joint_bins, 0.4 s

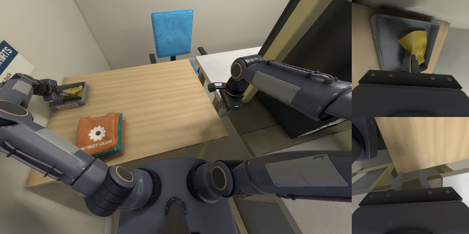R joints 1 -3 7 113 -20 73 -77, 336 -246 138, 0 0 -100, 100 1 0, 40. L joints 42 40 5 54 0 45 54, 589 620 56, 54 9 -84, 82 14 55, 3. Torso joints 387. Base. Head -5 58. Camera 41 -5 586, 53 -5 -85, -9 -100 0

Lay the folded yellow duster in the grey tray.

128 128 128 128 128 128 128 93 119 138 114 113 115 159 140 1 128 128 128 128 128 128
